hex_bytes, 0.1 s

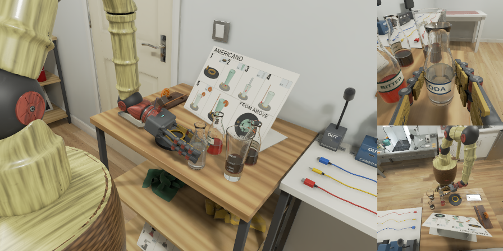R 57 466 657, 82 31 -48, -50 -1 -87, 54. Base. Camera 535, 3 50 86, 100 -6 0

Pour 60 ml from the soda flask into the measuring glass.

88481A7E17FA7FC7DCAA0800800800
